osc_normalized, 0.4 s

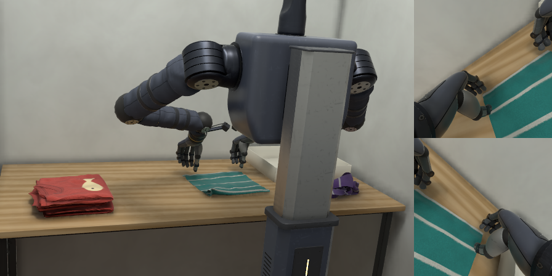R 584 -117 50, 1 4 -100, 99 15 2, 36, tips 15 21 124, 21 72 125, 4 72 125, -13 73 122, -28 75 109. L 560 76 51, 2 -3 -100, -100 -8 -2, 36, tips 15 -21 124, 21 -72 125, 4 -72 126, -12 -73 121, -27 -75 110. Base. Camera -1134 630 610, 91 -32 -24, -32 -95 7

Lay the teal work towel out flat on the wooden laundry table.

[0.004, 0.011, -0.074, 0.000, 0.000, 0.000, 0.24, 0.000, 0.000, 0.000, 0.000, 0.000, 0.000, 0.000, 0.000, 0.000, 0.000, 0.000, 0.000, 0.000, 0.000, 0.000, 0.011, 0.003, -0.070, 0.000, 0.000, 0.000, 0.26, 0.000, 0.000, 0.000, 0.000, 0.000, 0.000, 0.000, 0.000, 0.000, 0.000, 0.000, 0.000, 0.000, 0.000, 0.000, 0.000, 0.000, 0.000]
